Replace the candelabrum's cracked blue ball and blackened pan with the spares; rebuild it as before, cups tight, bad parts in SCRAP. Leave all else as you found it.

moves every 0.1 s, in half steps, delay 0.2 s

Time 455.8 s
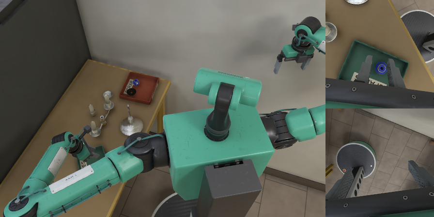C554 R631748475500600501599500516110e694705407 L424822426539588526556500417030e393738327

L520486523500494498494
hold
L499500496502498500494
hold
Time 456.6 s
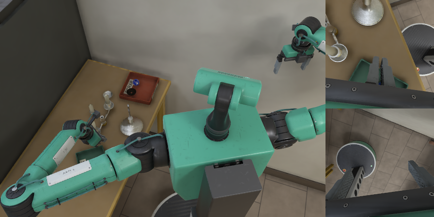C554 R631748475500600500599500516110e694705407 L430817435537588530562500422005e389739334

L497504492500502500540
L491512483500504500539
L479526469500508500500
L468542450500512502500
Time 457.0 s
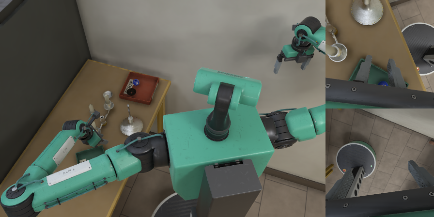C554 R631748475500600501599500516110e694705407 L429819434537588529561500421046e390739333

L457558436500514502500
L452566429500516500500e516494473
L455564432500516500500e513502480
L463554443500514500500
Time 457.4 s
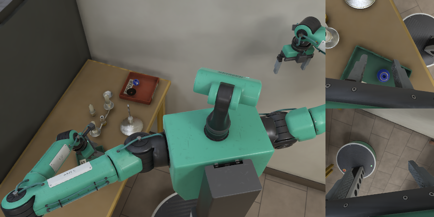C554 R631748475500600501599500516110e694705407 L421830422540588525553500415049e393737327

L473540460500512500500
L486526474500510500500
L494514487
L499504494
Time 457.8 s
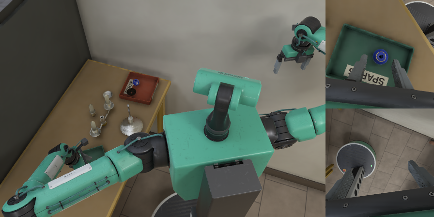C554 R631748475500600501599500516110e694705407 L415839413542588522545500411049e394737326

hold
hold
L504508501
L511520502
L517536507
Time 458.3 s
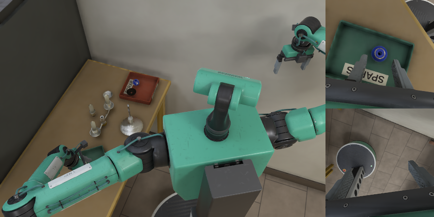C554 R631748475500600501599500516110e694705407 L415841412542588521545500410049e394737326

L520546509
L517542507
L513528504
L508512501
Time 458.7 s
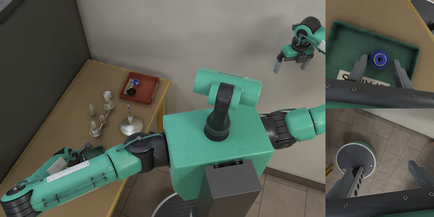C554 R631748475500600500599500516110e694705407 L418849414542588521545500410049e389739334

hold
hold
hold
L500498500500500500494
